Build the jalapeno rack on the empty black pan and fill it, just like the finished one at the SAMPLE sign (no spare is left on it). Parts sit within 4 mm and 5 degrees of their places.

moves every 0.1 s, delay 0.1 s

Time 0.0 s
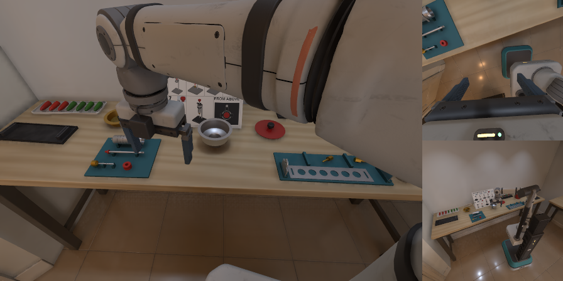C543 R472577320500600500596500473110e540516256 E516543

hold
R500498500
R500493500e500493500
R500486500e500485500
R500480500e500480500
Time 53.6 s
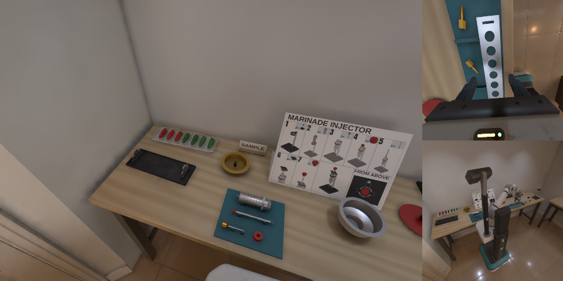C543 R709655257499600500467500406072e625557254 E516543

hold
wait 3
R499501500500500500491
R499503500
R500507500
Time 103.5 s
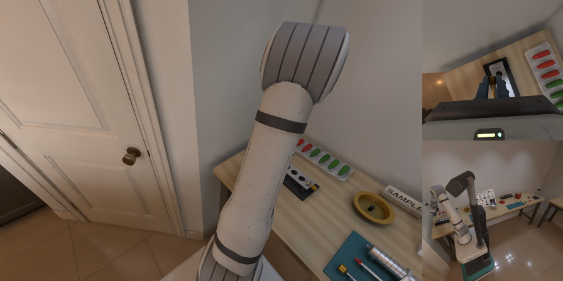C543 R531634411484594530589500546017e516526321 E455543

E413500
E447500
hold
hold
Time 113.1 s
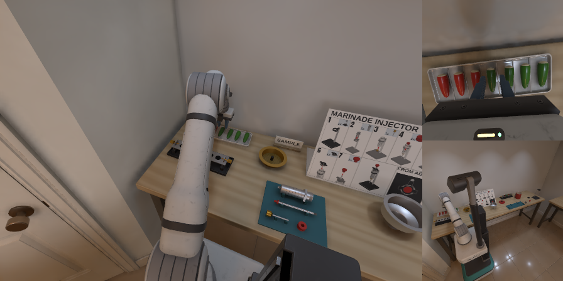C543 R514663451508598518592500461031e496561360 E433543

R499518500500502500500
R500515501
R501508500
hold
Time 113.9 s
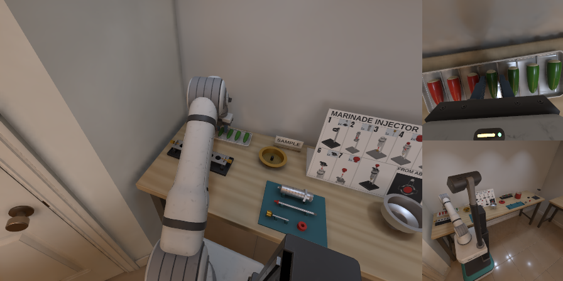C543 R513670451509598518591500458028e496565362 E433543

R500499500500500500497
hold
R500500500500500500497
hold
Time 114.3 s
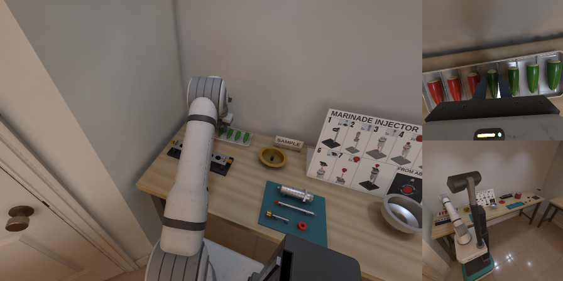C543 R513670451509598518591500458024e496565362 E433543

hold
R499500500500500500497
hold
R500500500
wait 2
R500493500
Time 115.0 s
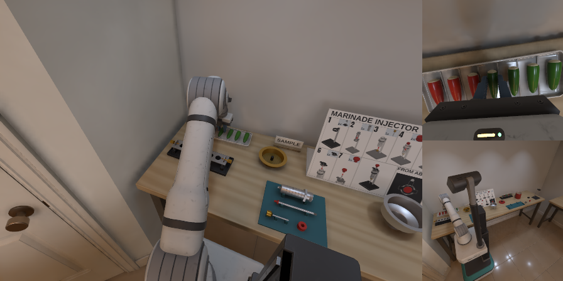C543 R513670451509598518591500458023e496565362 E433543

R500484499
R503474492500498500500
R507468483500495500500
R511465472501491500500
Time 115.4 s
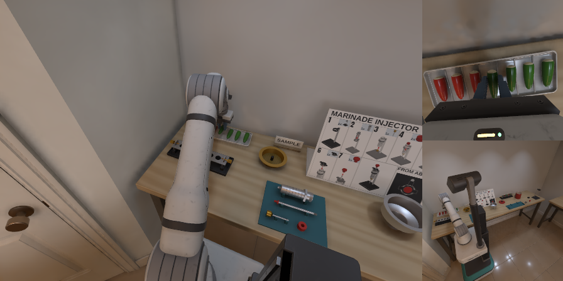C543 R514662449508598518592500460023e496557356 E433543

R514466463501488501500
R516471458501487501500
R518478456500486500500
R519488453500484499500
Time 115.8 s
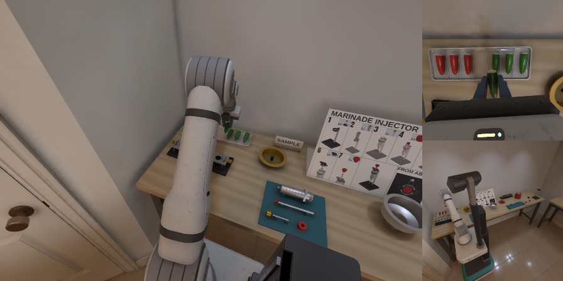C543 R520649433504598521597501477023e499541341 E433543

R520496450500483499500
R520504450499484500500
R519511452499486500500
R517522456499489499500
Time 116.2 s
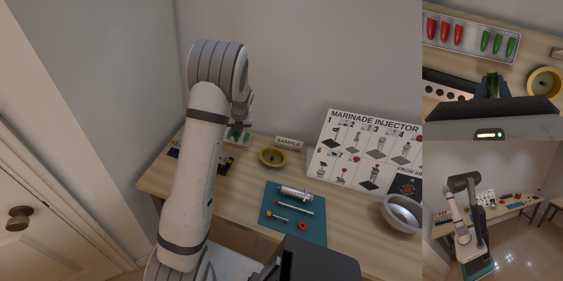C543 R529648412499598522600500501023e503533329 E433543

R516531460499492499500
R515536464499493500500
R513536468499494500500
R508530480499496499500
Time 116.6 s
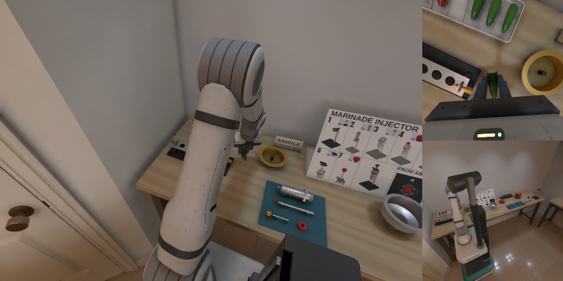C543 R536661395497598521599500514023e510535328 E433543

R502523493
R500515500
R500508500
hold
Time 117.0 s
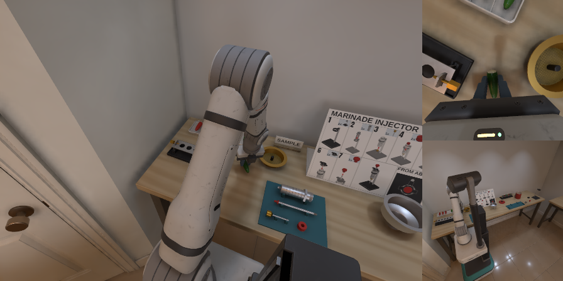C543 R537670391497598520599499516023e512538331 E433543

hold
hold
R500500500500500500508
hold
hold
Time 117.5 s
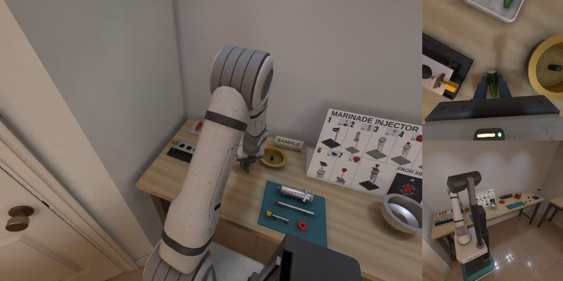C543 R537671391498598520599499516023e512538331 E433543

hold
R499500500498500500500
R499500500494500500500
R500500501490500499500
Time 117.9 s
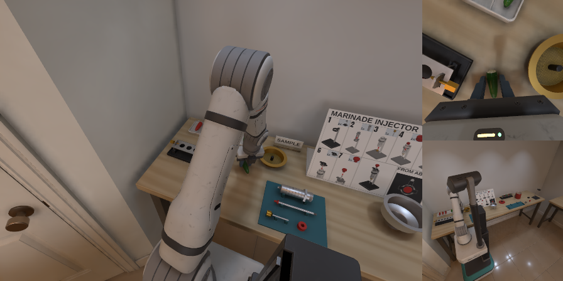C543 R537671391498598518599500516031e512538332 E433543

R500500500486500498500
R500499499483500497500
R500499499482500497500
R500499500482500497500
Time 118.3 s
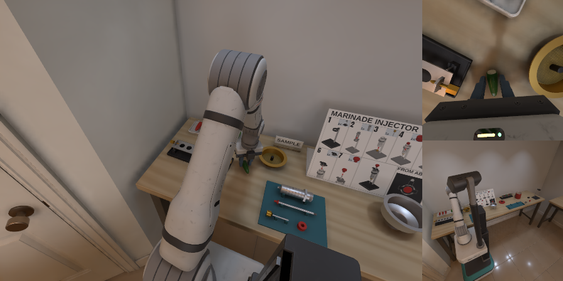C543 R537671391501600496599500516031e511543339 E433543

R500500500482501497500
R500499500483501497500
R500499499483500497500
R500499499482500498500
